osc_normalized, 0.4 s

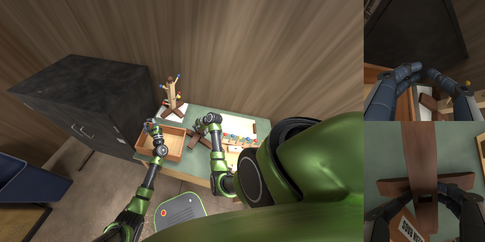R 505 -327 84, 0 0 -100, -84 -55 0, 38, tips 0 -27 144, 12 28 146, -12 28 147. L 637 16 219, 92 31 -23, 37 -59 72, 10, tips 0 14 145, 12 -13 147, -12 -13 147. Camera 103 -28 882, 56 -21 -80, -36 -93 0

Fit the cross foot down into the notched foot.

[-0.011, 0.011, -0.046, 0.013, 0.032, -0.004, 0.63, 0.000, 0.000, 0.000, 0.000, 0.000, 0.000, 0.000, 0.000, 0.000, 0.000, 0.000, 0.000, 0.000, 0.000, 0.000, 0.84, 0.000, 0.000, 0.000, 0.000, 0.000, 0.000, 0.000, 0.000, 0.000]
